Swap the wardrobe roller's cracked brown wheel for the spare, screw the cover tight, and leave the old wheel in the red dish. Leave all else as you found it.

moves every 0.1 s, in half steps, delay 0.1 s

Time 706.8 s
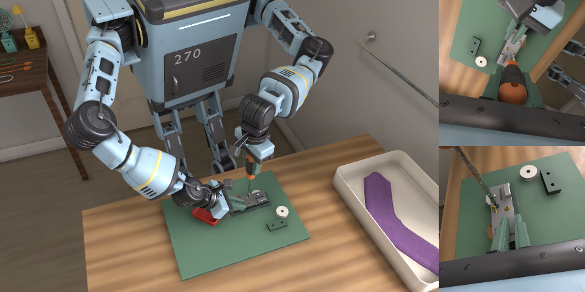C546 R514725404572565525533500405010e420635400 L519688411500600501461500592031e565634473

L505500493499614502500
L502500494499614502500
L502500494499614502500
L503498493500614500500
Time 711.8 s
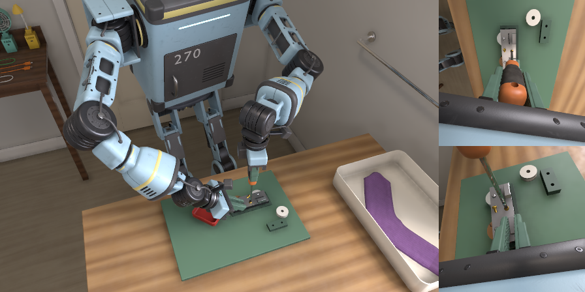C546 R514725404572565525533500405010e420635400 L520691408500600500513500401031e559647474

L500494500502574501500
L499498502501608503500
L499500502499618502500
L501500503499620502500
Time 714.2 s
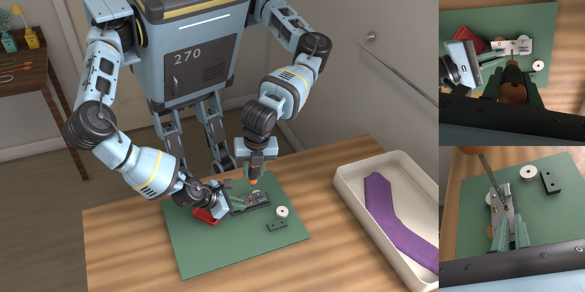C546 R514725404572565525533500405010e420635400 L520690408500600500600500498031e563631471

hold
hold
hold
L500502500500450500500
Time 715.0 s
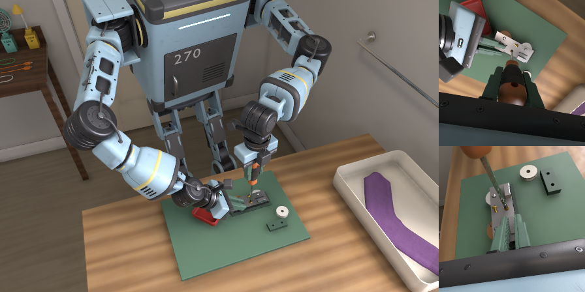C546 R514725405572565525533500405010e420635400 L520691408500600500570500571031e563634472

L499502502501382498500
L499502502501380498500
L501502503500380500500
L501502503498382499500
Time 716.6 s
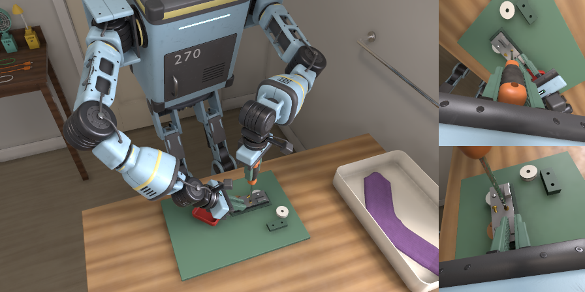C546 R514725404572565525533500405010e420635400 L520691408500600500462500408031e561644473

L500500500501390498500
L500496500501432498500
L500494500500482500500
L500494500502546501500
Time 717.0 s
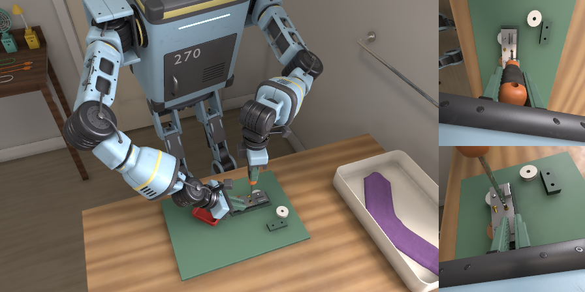C546 R514725404572565525533500405010e420635400 L520690408500600500511500401031e559646474

L500498500502594501500
L499498502499616502500
L501500503498620504500
L502500501499620502500
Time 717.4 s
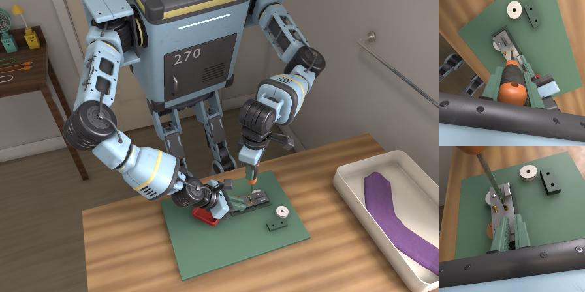C546 R514725404572565525533500405010e420635400 L520690409500600500438500422031e561643473

L502500501499620502500
L502500501499620502500
L502498501499620502500
L502498501502620501500
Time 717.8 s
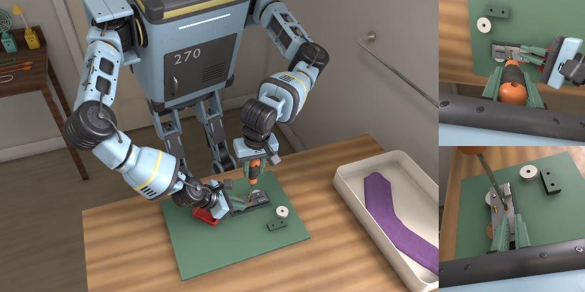C546 R514725404572565525533500405010e420635400 L520690409500600500401500489031e562640473

L503500499499618502500
L501500498499618502500
L501500498499616502500
L501500498501614503500
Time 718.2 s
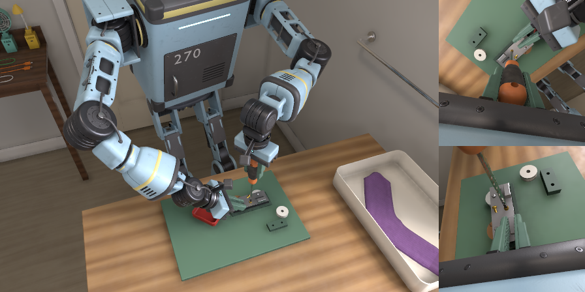C546 R514725404572565525533500405010e420635400 L520690409500600500428500570031e563637473

L503500499501614503500
L501500498499616502500
L501500498499614502500
L498498499500614500500
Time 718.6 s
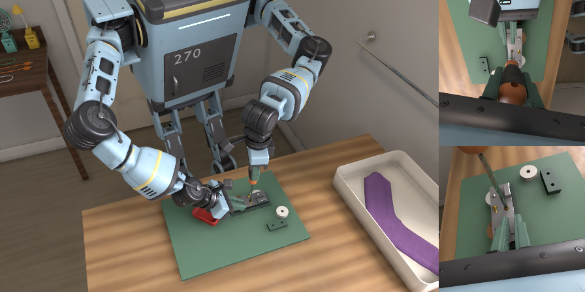C546 R514725404572565525533500405010e420635400 L521690408500600500505500600031e563634472

L498500499500614500500
L498500499499616502500
L499500497501614503500
L498498499501616503500
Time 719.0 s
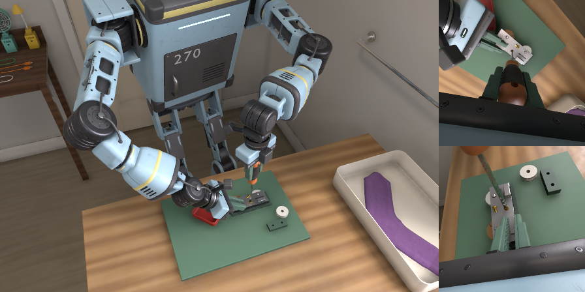C546 R514725404572565525533500405010e420635400 L520690408500600500579500562031e563632472

L498500499499618502500
L500502500499588502500
L500506500500532500500
L500506500500496500500
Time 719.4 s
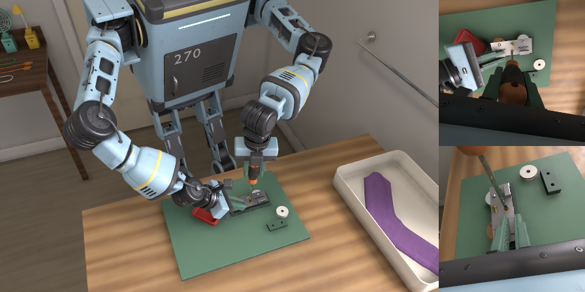C546 R514725404572565525533500405010e420635400 L520691408500600501600500497031e563631471

hold
hold
L500504500500450500500e499512502
L500504500501402498500
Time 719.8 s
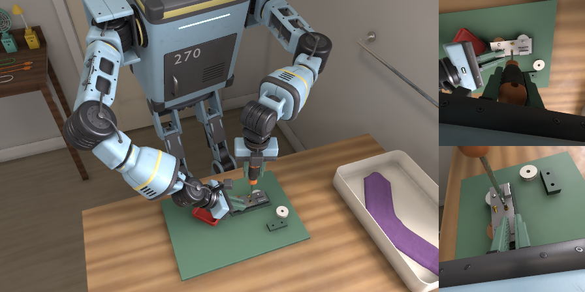C546 R514725404572565525533500405010e420635400 L520691408500600500599500514031e563632472

L502504501501382498500
L501504503500380500500
L501504503498380499500
L501504503501380498500
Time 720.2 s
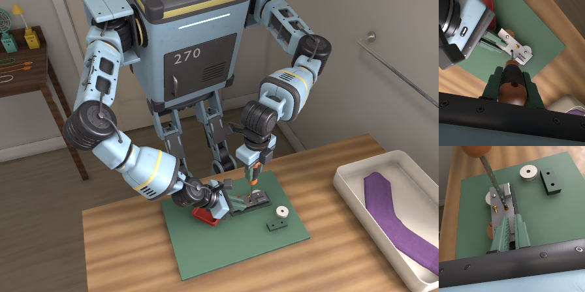C546 R514725405572565525533500405010e420635400 L520691408500600500553500585031e563634472

L500504500500380500500
L499504502501382498500
L499504502501380498500
L499504502500380500500e500520504
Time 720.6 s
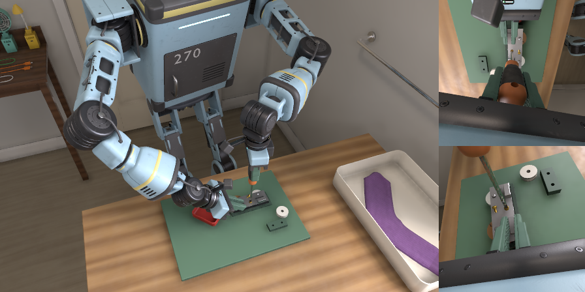C546 R514725405572565525533500405010e420635400 L520691408500600501480499598031e563635472

L499504502498380499500
L499502502499380497500
L499502502501380498500
L498502499500380500500
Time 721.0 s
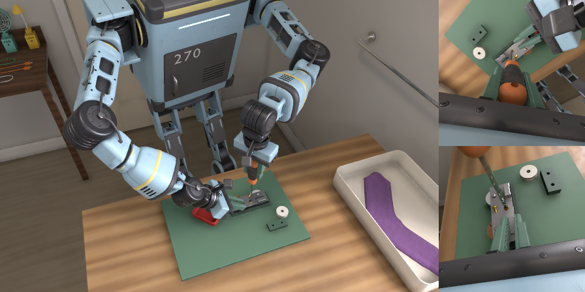C546 R514725405572565525533500405010e420635400 L520691409500600501407500536031e562638473

L498502499501380498500
L498502499501380498500
L498502499499382497500
L498502499499382497500e494524504
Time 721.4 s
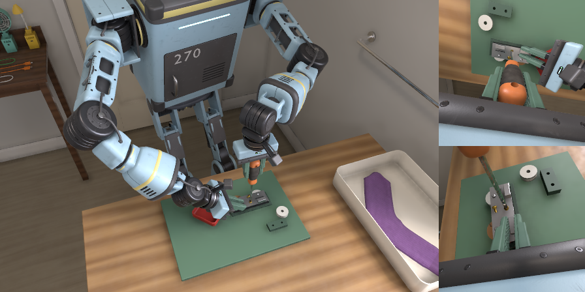C546 R514725404572565525533500405010e420635400 L520691408500600501408500460031e562640473

L498502499501382498500
L500502500500382500500
L500502500500382500500
L501500498500390500500
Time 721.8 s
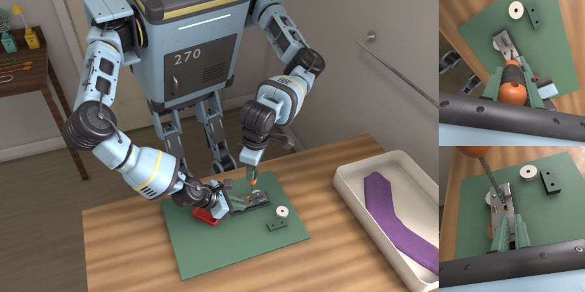C546 R514725404572565525533500405010e420635400 L520691408500600500472500404031e560644473

L500498500500430500500
L500494500500482500500
L500494500502546501500
L500496500502594501500
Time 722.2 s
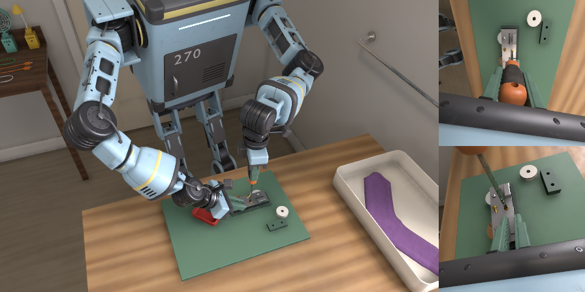C546 R514725404572565525533500405010e420635400 L520690408500600501498501400031e559646473

L499500502499616502500
L499500502499620502500
L502500501499620502500
L502500501499620502500
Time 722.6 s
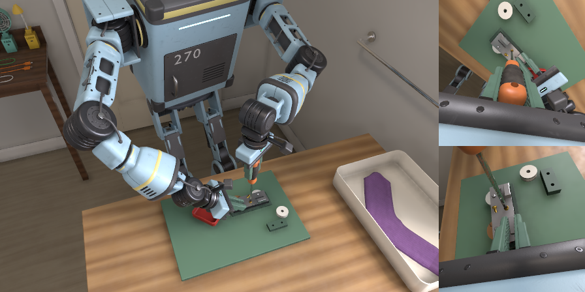C546 R514725404572565525533500405010e420635400 L520690408500600500429500429031e561643473

L502500501501620503500
L502500501501620503500
L502500501499620502500
L503498499499620502500
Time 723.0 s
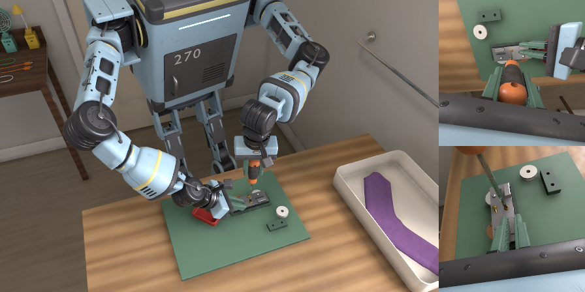C546 R514725404572565525533500405010e420635400 L520690409500600501401500511031e562639473

L503500499499618502500
L501500498499616502500
L500500500499614502500
L501498498501614503500
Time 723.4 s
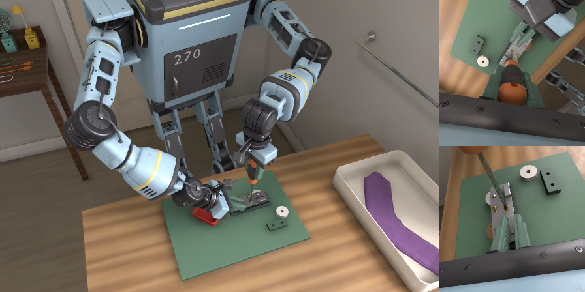C546 R514725404572565525533500405010e420635400 L520690408500600500445500583031e563636472

L501500498502614501500
L501500498499614502500
L498500499499614502500
L500500500499614502500
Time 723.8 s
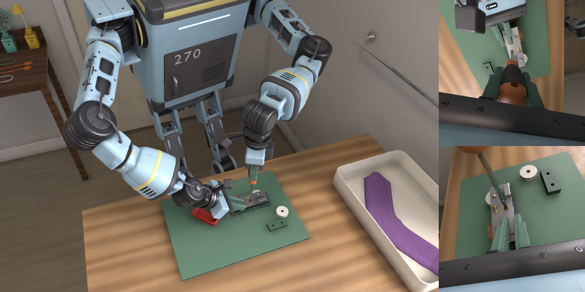C546 R514725404572565525533500405010e420635400 L520690408500600500526500597031e563634472

L499500497499616502500
L499498497499616502500
L498500499500616500500
L497500501500618500500
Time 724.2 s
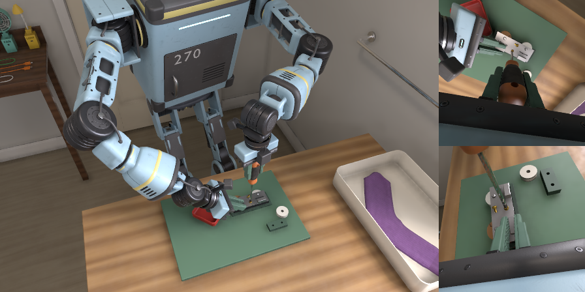C546 R514725404572565525533500405010e420635400 L520690408500600500590500544031e563632472

L498502499502586501500
L500506500502532501500
L500506500500498500500
L499506502500492500500
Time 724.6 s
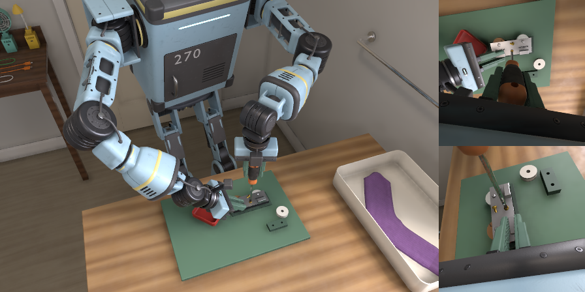C546 R514725404572565525533500405010e420635400 L520691408500600501600500498031e563631471

L500504500
hold
hold
L502504501500450500500e501514503
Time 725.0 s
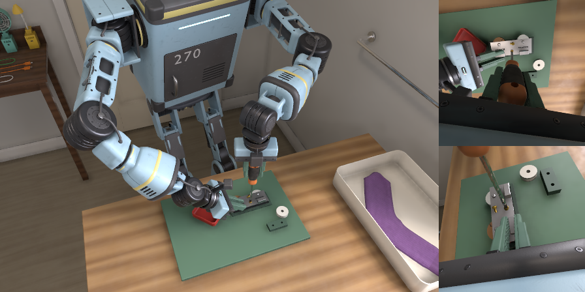C546 R514725405572565525533500405010e420635400 L520691408500600501600500500031e563631471

L502504501500402500500
L501504503498382499500
L501504503501380498500
L502504501501380498500
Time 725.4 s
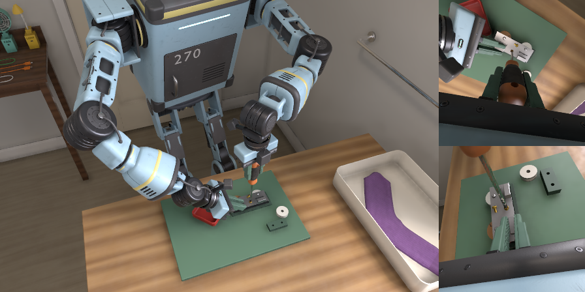C546 R514725405572565525533500405010e420635400 L520691408500600500578500563031e563633472

L502504501501380498500
L501504503501378498500
L501504503499378497500
L499504502499380497500
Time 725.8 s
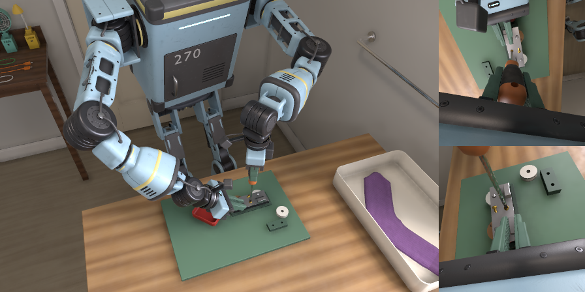C546 R514725405572565525533500405010e420635400 L520691408500600501501499600031e563635472

L499504502500380500500
L499504502500380500500
L499504502501380498500e498520504
L497504501501380498500
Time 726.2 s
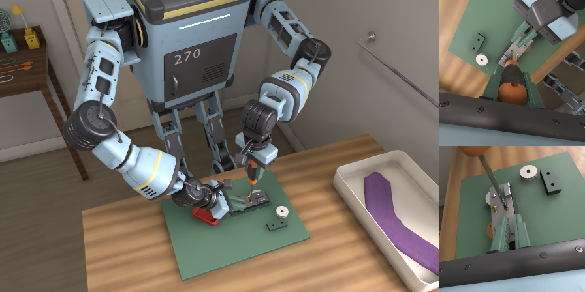C546 R514725405572565525533500405010e420635400 L520691409500600500424500565031e563637472

L497502501501378498500
L497502501501380498500
L498502499501380498500
L498502499501382498500
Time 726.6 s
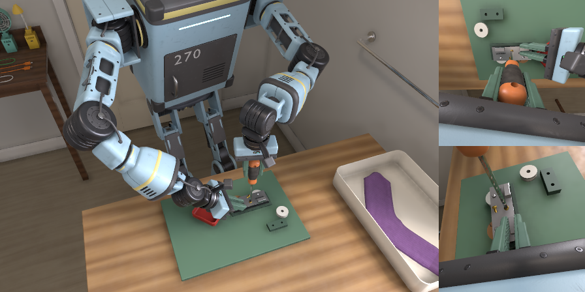C546 R514725405572565525533500405010e420635400 L520691409500600501402500482031e562640473

L500502500498380499500
L500502500498382499500e491524505
L500502500500382500500
L499502497501382498500
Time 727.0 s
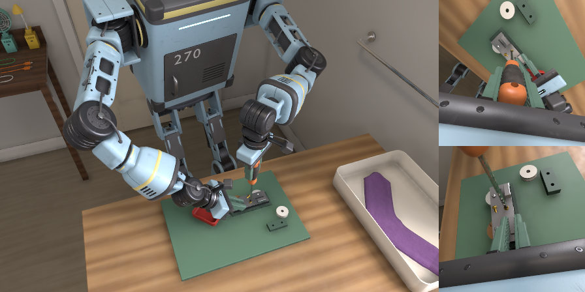C546 R514725404572565525533500405010e420635400 L520691408500600500461500408031e560645474

L499500497501388498500
L500498500500430500500
L500494500500484500500
L500494500501546503500
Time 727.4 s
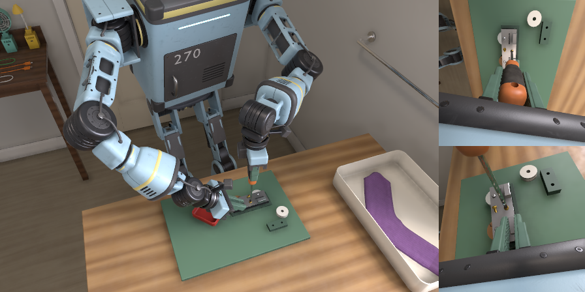C546 R514725404572565525533500405010e420635400 L520690408500600500513500401031e559647474

L499498502501594503500
L501500503499616502500
L501500503499620502500
L502500501499618502500
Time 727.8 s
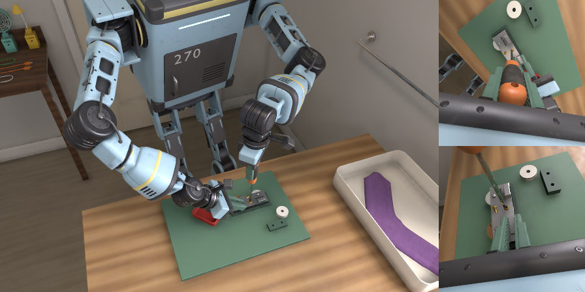C546 R514725404572565525533500405010e420635400 L520690409500600501438500422031e561643473

L502498501499618502500
L502498501499620502500
L502500501499620502500
L502502501499620502500
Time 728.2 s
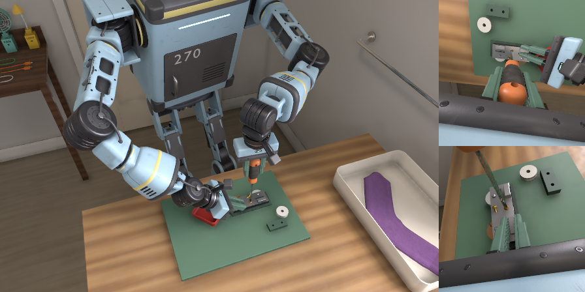C546 R514725404572565525533500405010e420635400 L520690409500600500400500499031e563639473

L503500499499620502500
L501498498499618502500
L501500498500616500500
L501500498500614500500
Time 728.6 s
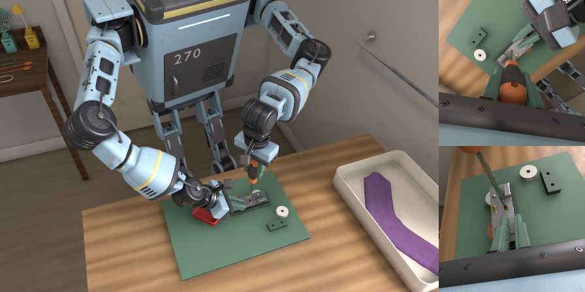C546 R514725404572565525533500405010e420635400 L520690408500600500436500577031e563636473

L501500498501614503500
L501500498501614503500
L501498498499614502500
L498498499499616502500
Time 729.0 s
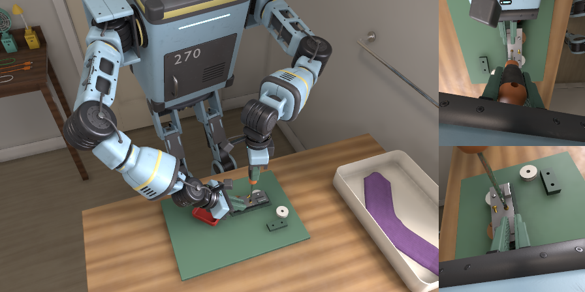C546 R514725404572565525533500405010e420635400 L521690408500600500504500600031e563634472

L500500500501616503500
L501500498500614500500
L499500497499614502500
L496500498499616502500
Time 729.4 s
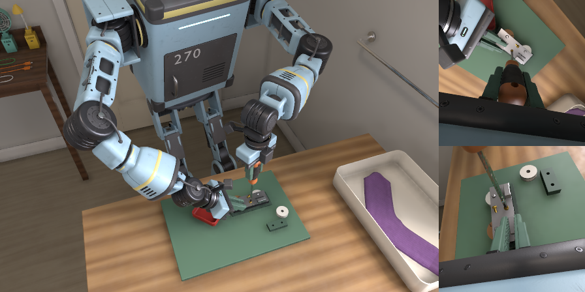C546 R514725404572565525533500405010e420635400 L520690408500600500585500553031e563632472

L497500501499618502500
L497502501500588500500
L500506500500532500500
L500506500500496500500
